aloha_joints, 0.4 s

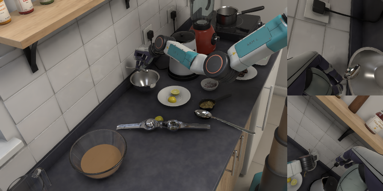R joints 95 10 -66 107 63 -113 84, 445 79 528, 0 0 -100, 100 0 0, 93, tips 15 -10 122, 21 103 119, 4 105 123, -13 105 119, -28 102 98. L joints 44 18 -44 63 11 -43 -9, 711 160 141, 40 41 -82, -79 61 -8, 1, tips 15 -38 122, 24 -54 121, 7 -53 123, -8 -29 64, -17 -31 57. Torso joints 655. Camera 7 1101 894, 47 -63 -62, -85 -52 -11
[0.762, 0.311, -0.773, 1.096, 0.195, -0.744, -0.148, 0.01, 0.015, -0.038, 0.122, 0.024, -0.054, 0.121, 0.007, -0.053, 0.123, -0.008, -0.029, 0.064, -0.017, -0.031, 0.057, 1.662, 0.175, -1.154, 1.860, 1.091, -1.980, 1.467, 1.00, 0.015, -0.010, 0.122, 0.021, 0.103, 0.119, 0.004, 0.105, 0.123, -0.013, 0.105, 0.119, -0.028, 0.102, 0.098, 0.655]

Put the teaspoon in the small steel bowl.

[0.741, 0.285, -0.775, 1.020, 0.170, -0.672, -0.138, 0.00, 0.016, -0.049, 0.118, 0.023, -0.050, 0.120, 0.006, -0.047, 0.120, -0.008, -0.029, 0.063, -0.016, -0.031, 0.058, 1.662, 0.175, -1.154, 1.860, 1.091, -1.980, 1.467, 1.00, 0.015, -0.010, 0.122, 0.021, 0.103, 0.119, 0.004, 0.105, 0.123, -0.013, 0.105, 0.119, -0.028, 0.101, 0.098, 0.655]
